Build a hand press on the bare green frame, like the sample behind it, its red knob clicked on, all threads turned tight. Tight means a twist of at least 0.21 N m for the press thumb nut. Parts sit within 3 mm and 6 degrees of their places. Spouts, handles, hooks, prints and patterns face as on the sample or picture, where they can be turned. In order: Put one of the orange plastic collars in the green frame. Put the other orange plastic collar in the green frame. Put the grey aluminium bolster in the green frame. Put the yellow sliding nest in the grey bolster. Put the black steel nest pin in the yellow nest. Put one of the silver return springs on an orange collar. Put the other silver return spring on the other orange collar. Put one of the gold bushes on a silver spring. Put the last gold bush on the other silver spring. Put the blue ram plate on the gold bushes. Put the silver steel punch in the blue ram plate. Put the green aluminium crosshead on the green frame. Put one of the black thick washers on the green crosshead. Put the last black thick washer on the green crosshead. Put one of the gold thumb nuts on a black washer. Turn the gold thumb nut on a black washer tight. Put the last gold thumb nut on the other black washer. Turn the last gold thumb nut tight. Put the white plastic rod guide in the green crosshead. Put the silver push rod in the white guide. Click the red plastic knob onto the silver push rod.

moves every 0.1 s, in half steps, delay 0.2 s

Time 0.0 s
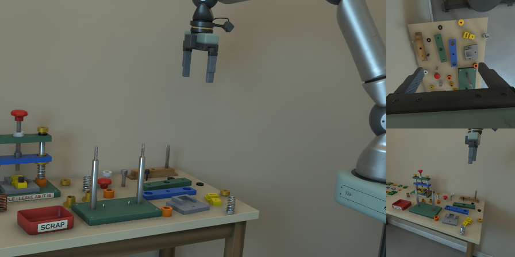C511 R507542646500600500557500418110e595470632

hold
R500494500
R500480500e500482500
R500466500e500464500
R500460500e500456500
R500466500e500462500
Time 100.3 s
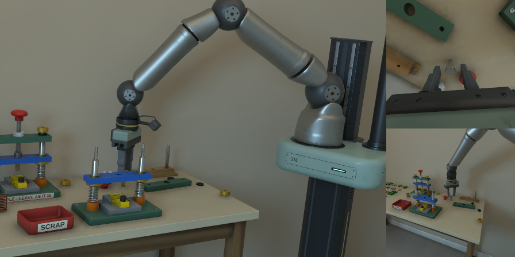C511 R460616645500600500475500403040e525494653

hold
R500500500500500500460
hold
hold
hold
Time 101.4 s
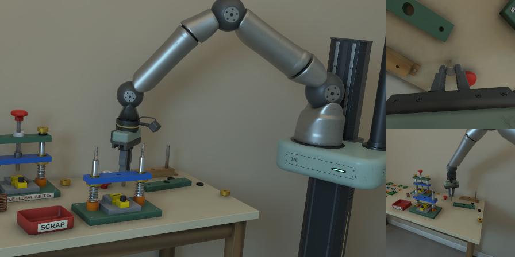C511 R460614644499600500473500404018e526493652

R506434432500528500500
R507434426499530498500
R506436424500532500500
R507442419500532500500
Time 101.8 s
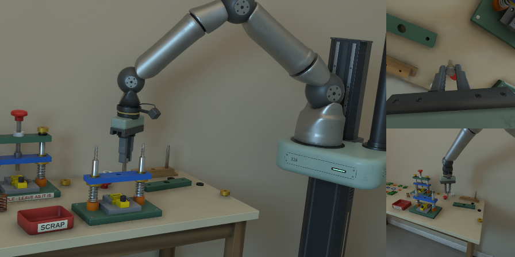C511 R461601632500600500456500410018e533487644

R504448416500532500500
R503460412500532500500
R502474408500532500500
R501488406500530500500
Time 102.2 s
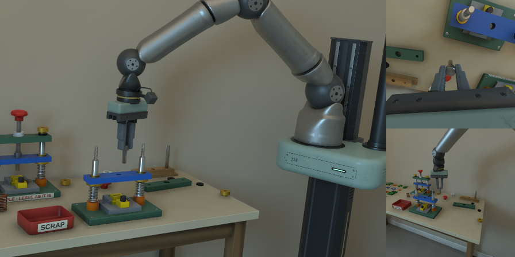C511 R462589614500600500435500424018e539485634

R500500417498524501500
R500508434498520501500
R499510452500514500500
R501512466500510500500
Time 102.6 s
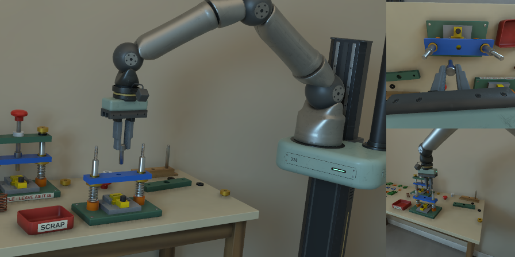C511 R463587595500600500421500439018e539491624

hold
R501500496
hold
hold
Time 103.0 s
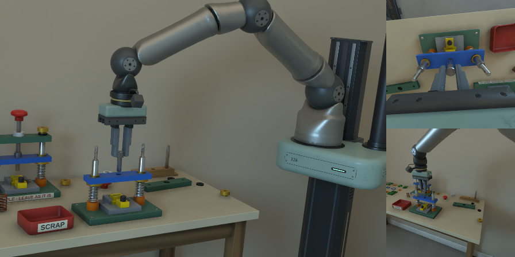C511 R463589589500600500417500444018e539494622

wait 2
R498504501
R499510502
R501512502
R501512502
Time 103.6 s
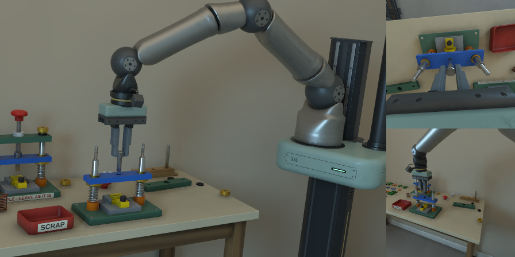C511 R463589589500600500417500444018e539494622

R500510500
R500510500502502499500
R500512500
R500512500
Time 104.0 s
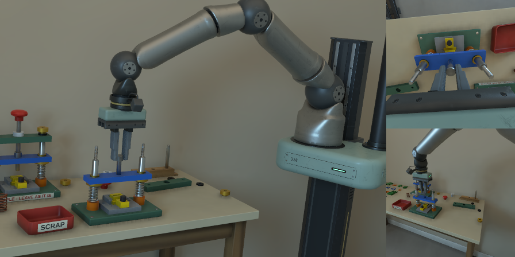C511 R463592589500600500417500444018e538495621

R500510500
R500510500
R500512500
R500510500
